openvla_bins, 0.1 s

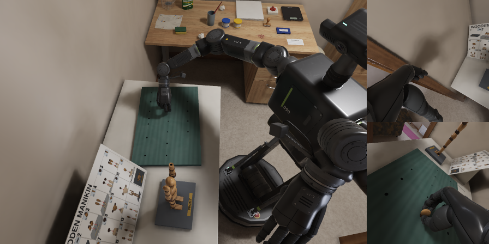R -86 -79 1254, 1 58 81, 0 81 -58, 9, tips 15 34 124, 24 59 126, 6 58 125, -10 41 61, -22 40 55. L 199 207 487, 2 55 83, 58 -68 44, 96, tips 15 12 123, 21 -106 124, 4 -106 125, -13 -107 122, -28 -104 102. Base. Camera 1050, -1 -55 -83

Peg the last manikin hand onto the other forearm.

126 125 114 128 128 128 0 128 128 128 128 128 128 128 128 128 128 128 128 128 128 128 128 128 128 128 128 128 255 128 128 128 128 128 128 128 128 128 128 128 128 128 128 128 128 128 128
